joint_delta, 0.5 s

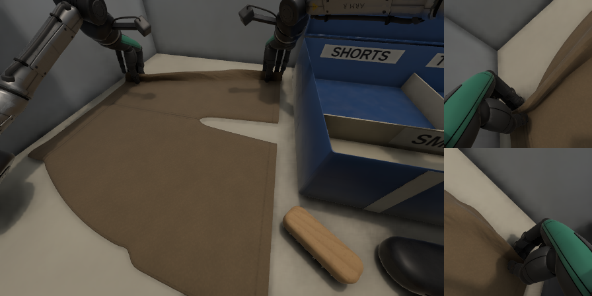R joints 139 19 -122 57 -85 53 -134, 809 -144 16, 0 1 -100, 100 -10 0, 5, tips 15 34 124, 21 55 125, 4 52 126, -12 49 122, -28 50 109. L joints 99 30 -44 64 40 -79 13, 799 265 18, 3 13 -99, -100 6 -3, 4, tips 14 -34 126, 22 -52 126, 4 -52 127, -13 -51 122, -28 -50 109. Torso joints 34. Base. Head 0 22. Camera 289 0 265, 65 0 -76, 0 -100 0

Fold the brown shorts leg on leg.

R499502498504498498503495t501523492i499486496m500491497r500498500l500500500 L496502500502500500500496t505460480i496523489m501511494r500503500l500500500 B500500500
